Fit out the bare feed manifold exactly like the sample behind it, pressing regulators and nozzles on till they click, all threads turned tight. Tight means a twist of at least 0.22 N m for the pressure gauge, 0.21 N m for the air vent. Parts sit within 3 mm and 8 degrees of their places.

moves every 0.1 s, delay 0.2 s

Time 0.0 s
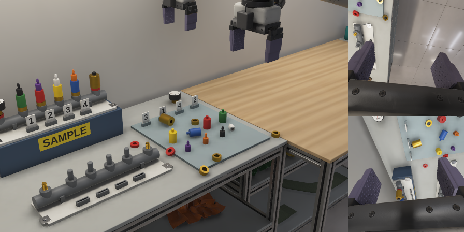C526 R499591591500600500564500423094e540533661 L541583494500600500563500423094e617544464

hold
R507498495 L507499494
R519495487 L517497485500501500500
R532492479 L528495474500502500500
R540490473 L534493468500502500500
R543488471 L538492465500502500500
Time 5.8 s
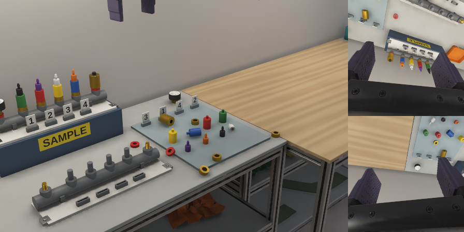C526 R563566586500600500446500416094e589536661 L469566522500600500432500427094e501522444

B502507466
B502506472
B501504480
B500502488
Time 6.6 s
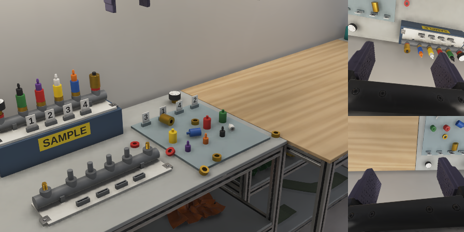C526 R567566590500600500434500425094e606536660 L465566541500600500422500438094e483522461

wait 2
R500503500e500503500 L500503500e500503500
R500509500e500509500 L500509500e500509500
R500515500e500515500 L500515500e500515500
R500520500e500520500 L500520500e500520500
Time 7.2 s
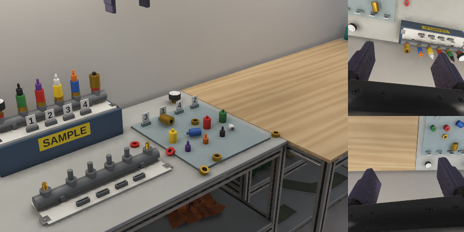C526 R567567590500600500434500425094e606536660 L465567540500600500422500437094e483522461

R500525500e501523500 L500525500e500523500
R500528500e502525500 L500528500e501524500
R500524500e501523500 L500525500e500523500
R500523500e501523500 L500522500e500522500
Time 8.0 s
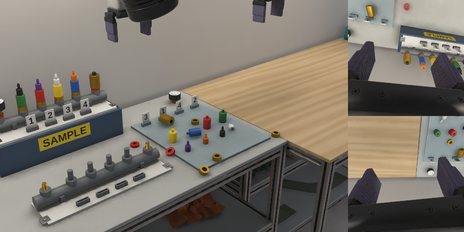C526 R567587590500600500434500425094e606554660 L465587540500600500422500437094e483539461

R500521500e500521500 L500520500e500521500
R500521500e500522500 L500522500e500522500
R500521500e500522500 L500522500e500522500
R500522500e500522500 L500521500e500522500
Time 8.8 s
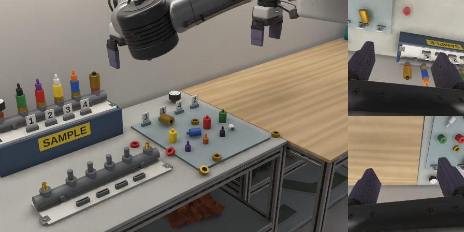C526 R567605590500600500434500425094e606572660 L465605540500600500422500437094e483558461

R500516500e498518501 L500516500e499519500
R500511500e497513501 L500510500e499514500
Re499506500
hold
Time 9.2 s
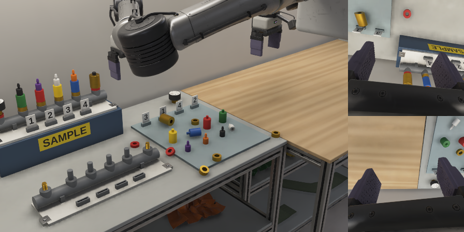C526 R567612590500600500434500425094e606581660 L465612540500600500422500437094e483566461

L500501500
hold
hold
R502496512e506482513 L500513500500500500460
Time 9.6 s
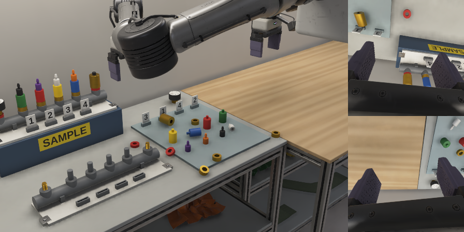C526 R567613590500600500434500425094e606582660 L465613540500600500422500437094e483568461

R503492526e517471522 L499526499500500500460
R505487540e531471526 L500538500500500500460
R507485546 L500544500
R507484548 L500548499
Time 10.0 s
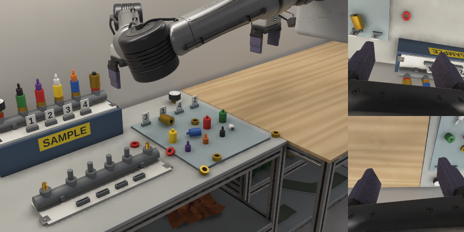C526 R568610597500600500434500425094e609576665 L465620540500600500422500437094e483570461

R506484549 L500547499500499500460
R505485546 L500545499501499500466
R506487542 L500541499
R505489536 L499535499
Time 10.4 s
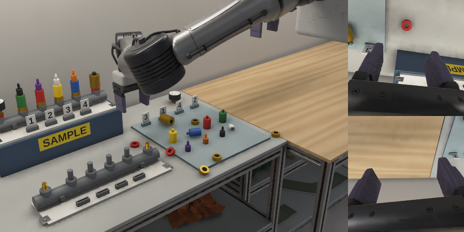C526 R571604618500600500434500425094e626566674 L465639540501600499422500437065e486577462

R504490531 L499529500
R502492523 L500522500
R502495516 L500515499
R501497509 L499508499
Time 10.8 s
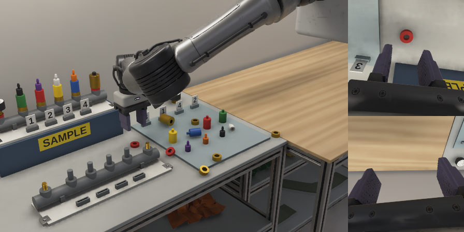C526 R573599632500600500434500425094e640559677 L465654540500600500423500437044e488583465

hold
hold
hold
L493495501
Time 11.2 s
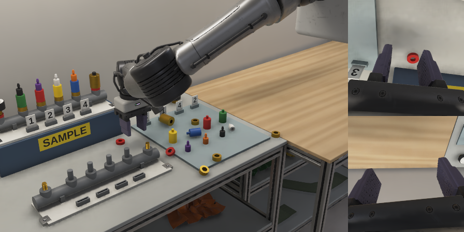C526 R573598635500600500434500425094e643558677 L465657540500600500423500437044e489585466

L486491502
L482492503
L484498503499500500500
L491505502
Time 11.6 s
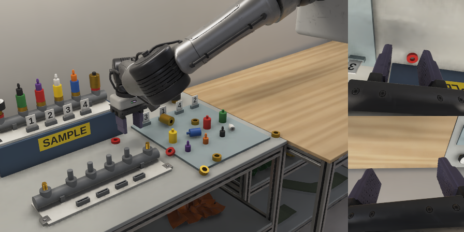C526 R573598635500600500434500425094e643558677 L461654540500600500423500437044e488584466

L496508501
L499506500
hold
hold
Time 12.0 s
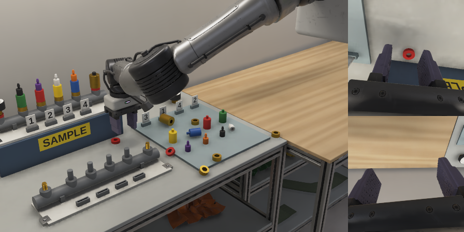C526 R573598635500600500434500425094e643558677 L457656541500600499423500437044e487585469

L497501502504500504500
L494503503509500507500
L492505503513500510500
L490506505515500512500
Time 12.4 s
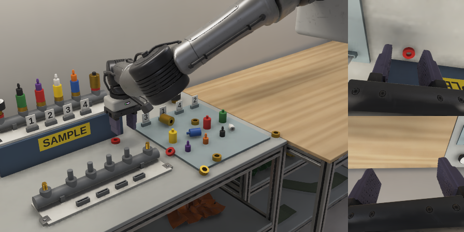C526 R573598635500600500434500425094e643558677 L456657541497600503423499437044e488585469

L489508506515500512500
L489510507514500511500
L489513507512500510500
L490515508509500508500
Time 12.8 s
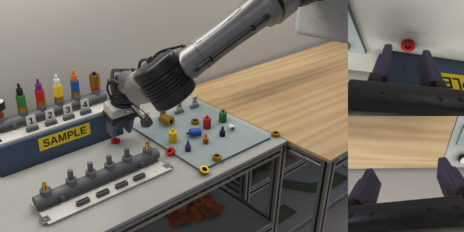C526 R573598635500600500434500425094e643558677 L452660543481595523423500437044e491586463

L493514507505500504500
L496511506502500502500
L497508503
L499505501
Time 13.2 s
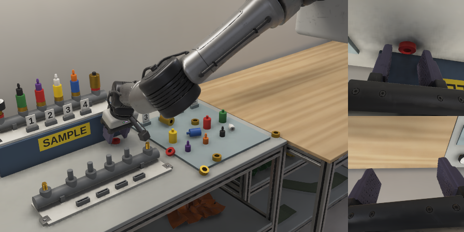C526 R573598635500600500434500425094e643558677 L449665547472590534423500437044e493590463

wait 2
L499500500500500500460
L499501500500500500460
L500501501500500500460
hold
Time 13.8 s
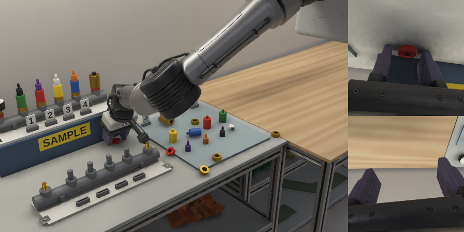C526 R573598635500600500434500425094e643558677 L448667547472590534422499437044e494592465

L499501500500500500465
hold
hold
hold
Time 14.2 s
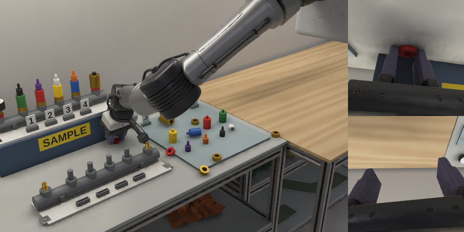C526 R573598635500600500434500425094e643558677 L448667547472590534422500437027e494592465

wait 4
L500498499e498496499
L499486496e495489493
L496472492
L491463480
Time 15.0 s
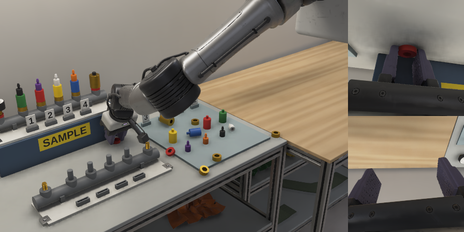C526 R573598635500600500434500425094e643558677 L448667547472590534422500437027e493591465

L487462468
L484467458
L482473454
L481477453
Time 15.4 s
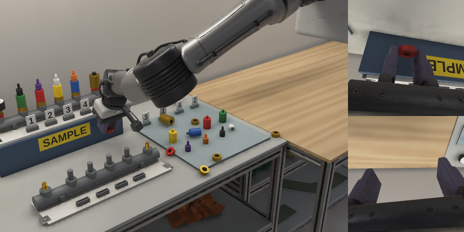C526 R573598635500600500434500425094e643558677 L444652537472590534422500437027e491581456

L480480451
L480484449
L479487449
L479489449
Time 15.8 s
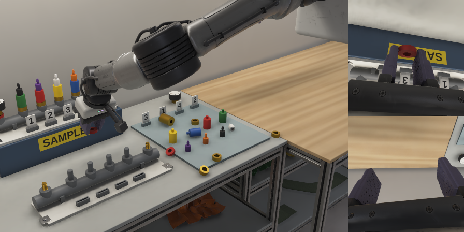C526 R573598635500600500434500425094e643558677 L436642517472590534422500437027e492566443

L479492448
L479495447
L480499448
L480503450
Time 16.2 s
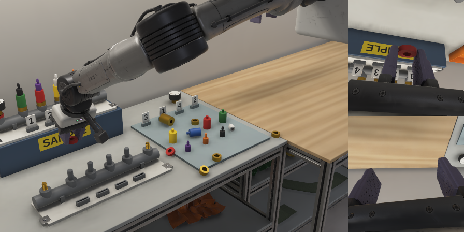C526 R573598635500600500434500425094e643558677 L427638495472590534422500437027e495556436

L482508453
L485515462
L489520472
L494521484
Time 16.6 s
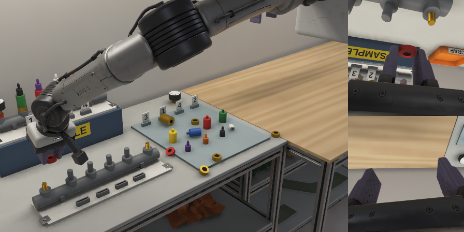C526 R573598635500600500434500425094e643558677 L419640474472590534422500437027e496553434

L497518492
L499511497
hold
hold
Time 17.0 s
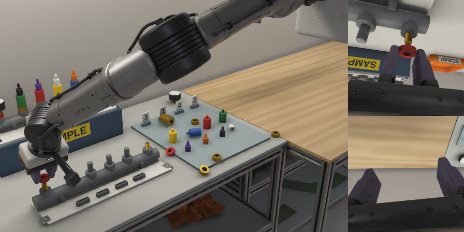C526 R573598635500600500434500425094e643558677 L417648468472590534422500437027e496561436

hold
L500501501
L500503501
L500505501
L500504500
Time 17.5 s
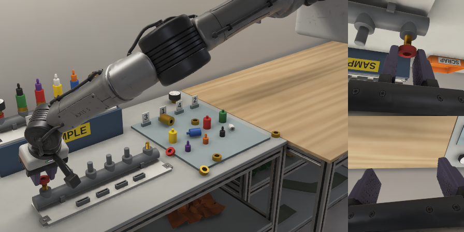C526 R573598635500600500434500425094e643558677 L417649468472590534422500437027e496562437

L500503499
L500502500
hold
L500501501
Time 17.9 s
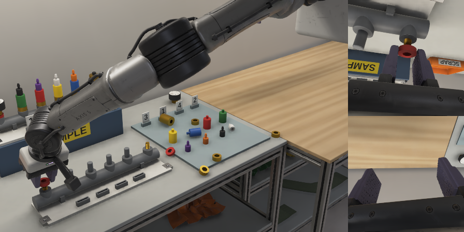C526 R573598635500600500434500425094e643558677 L417650468472590534422500437027e496563437

hold
L499501500
L499502500
L500504500
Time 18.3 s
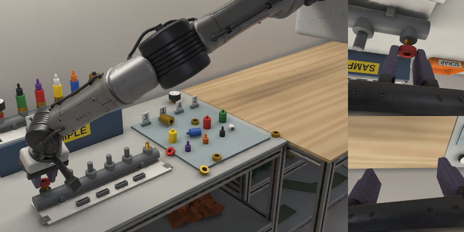C526 R573598635500600500434500425094e643558677 L417650468472590534422500437027e496564438

L500505500
L500506500
L500506500
L500506500
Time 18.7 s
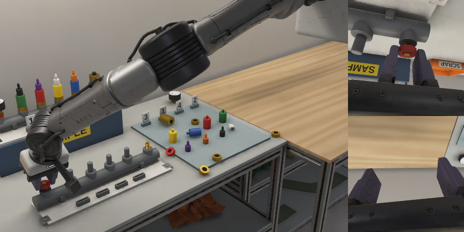C526 R573598635500600500434500425094e643558677 L417652468472590534422500437027e496565438

hold
hold
L500500499
hold
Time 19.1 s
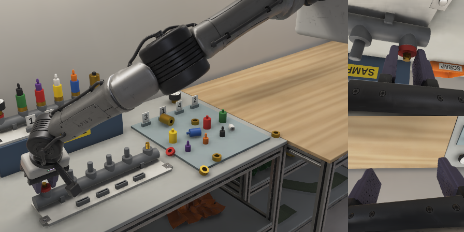C526 R573598635500600500434500425094e643558677 L417654468472590534422500437027e496567439

L500500500500499500515
hold
L500500500500500500500
hold
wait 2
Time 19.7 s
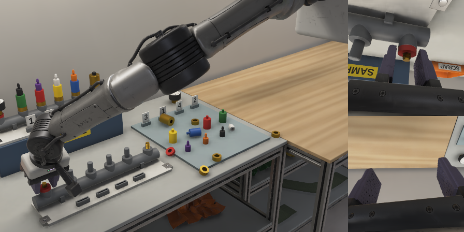C526 R573598635500600500434500425094e643558677 L417654468472590534423500436032e496567439

L501499500
L504489502
L509477503
L521471507
L535473511
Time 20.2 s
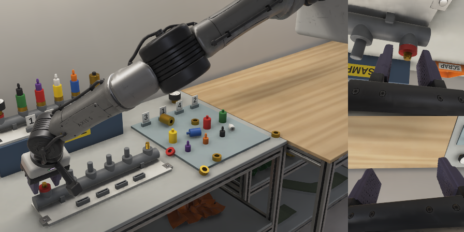C526 R573598635500600500434500425094e643558677 L417653468472590534423500437042e496565438

L545478515500500499500
L549484517
L549488518
L550492517499501499500e505470496
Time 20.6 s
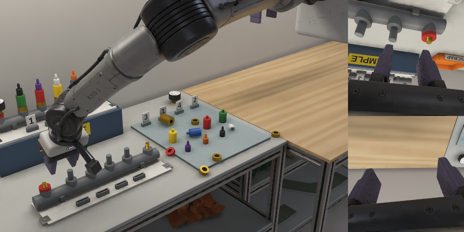C526 R573598635500600500434500425094e643558677 L430641472472590533423500436042e499546431

L547495517
L543496516
L543498515e508494494
L546499516500500499500e510498491
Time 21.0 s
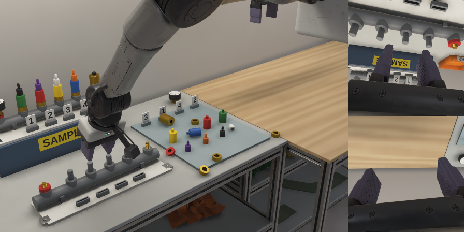C526 R573598635500600500434500425094e643558677 L448638478473591532423499437042e501532429

L550501517e508502493
L551503517
L550505517
L550506517499500499500
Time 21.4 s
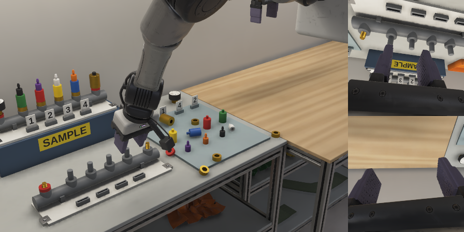C526 R573598635500600500434500425094e643558677 L470637486474591532422500437042e504530426

L549508517
L549511518
L547514516
L544517514
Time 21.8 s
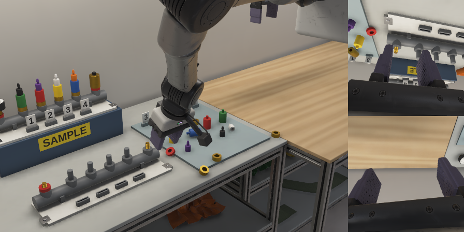C526 R573598635500600500434500425094e643558677 L491639493474591531422500437042e504535425

L537520512499500499500
L529522510
L519521507
L511519503
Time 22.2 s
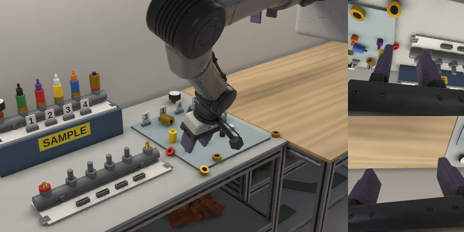C526 R573598635500600500434500425094e643558677 L509646499475592531423500437042e501548429

L504514501
hold
hold
hold
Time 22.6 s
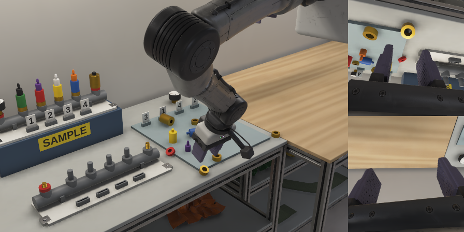C526 R573598635500600500434500425094e643558677 L515654501475592530423500437042e499557432

L500510500
L500520500
L500524500
R500500500 L500522500
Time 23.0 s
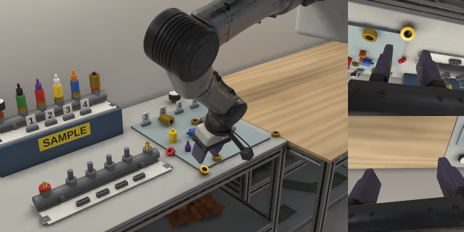C526 R573598635500600500434500425094e643558677 L515656501475592530423500437042e499559433

L500518500
L500513500
L500507500
hold
